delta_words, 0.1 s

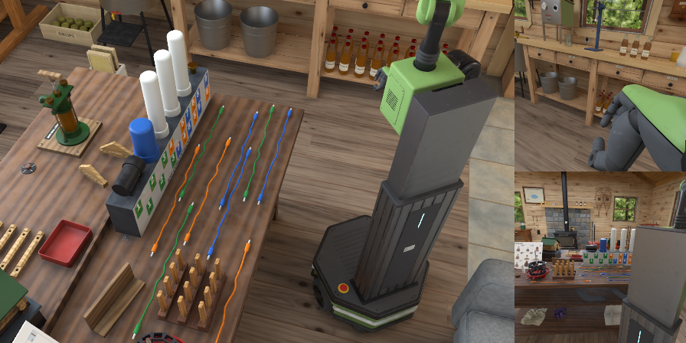R 509 1465 1733, -44 87 24, 15 -20 97, 9, tips 17 30 107, 18 64 108, 6 43 74, -10 40 66. Base. Camera 2345, 0 76 65, 100 0 0

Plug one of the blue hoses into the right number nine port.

R right 0 tipaway 0 close 1t500500500i499500500m500500500r500500500 B500500559
